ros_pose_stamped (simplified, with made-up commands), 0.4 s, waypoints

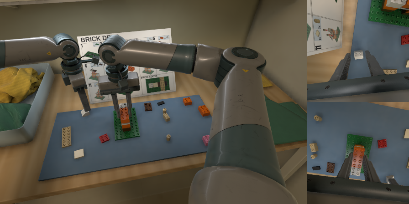R 596 -116 83, 0 0 -100, -11 99 0, 31. L 692 51 58, 0 0 -100, -92 -39 0, 48. Camera 94 -183 585, 74 -7 -67, -10 -100 -1
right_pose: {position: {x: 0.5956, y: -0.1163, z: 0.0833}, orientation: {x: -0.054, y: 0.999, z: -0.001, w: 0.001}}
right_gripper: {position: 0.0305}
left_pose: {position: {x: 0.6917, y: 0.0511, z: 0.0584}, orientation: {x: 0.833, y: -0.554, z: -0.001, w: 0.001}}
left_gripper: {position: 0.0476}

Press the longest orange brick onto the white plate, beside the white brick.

right_pose: {position: {x: 0.5957, y: -0.1167, z: 0.0693}, orientation: {x: -0.061, y: 0.998, z: -0.001, w: 0.000}}
right_gripper: {position: 0.0205}
left_pose: {position: {x: 0.6913, y: 0.0505, z: 0.0582}, orientation: {x: 0.833, y: -0.554, z: -0.001, w: 0.001}}
